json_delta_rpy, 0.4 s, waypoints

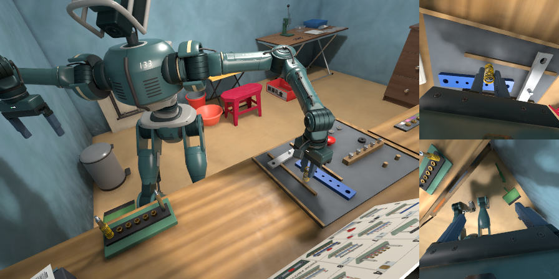R 330 -255 310, 0 0 -100, 0 -100 0, 110. L 304 593 62, 0 0 -100, -87 -49 0, 21. Base. Camera 826 359 623, -79 -13 -60, -7 99 -13

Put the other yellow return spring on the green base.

{"right": {"position": {"x": -0.2, "y": -0.2, "z": 0.0}}, "left": {"position": {"x": 10.7, "y": -38.4, "z": 66.4}, "grip": 0.12}, "base": {"forward": -0.1, "left": 0.2, "turn_left": 0.0}}
